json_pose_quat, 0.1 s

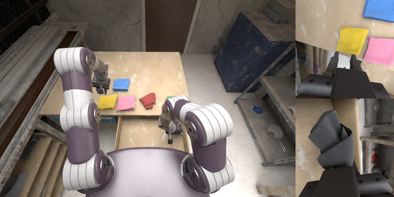R 322 -223 776, 0 -57 -82, 1 -82 57, 16. L 530 301 990, 6 26 -96, 1 -96 -26, 35. Base. Head 0 55. Camera 15 1 1649, 57 0 -82, 0 -100 0
{"right": {"position": [0.322, -0.223, 0.776], "rotation": [0.300, 0.954, 0.005, -0.004], "gripper": 0.016}, "left": {"position": [0.530, 0.301, 0.990], "rotation": [0.132, -0.991, 0.000, -0.030], "gripper": 0.035}, "base": [0.000, 0.000, 0.000], "head": [-0.001, 0.961]}

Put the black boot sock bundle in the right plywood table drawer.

{"right": {"position": [0.322, -0.223, 0.775], "rotation": [0.301, 0.954, 0.004, -0.004], "gripper": 0.009}, "head": [-0.003, 0.961]}
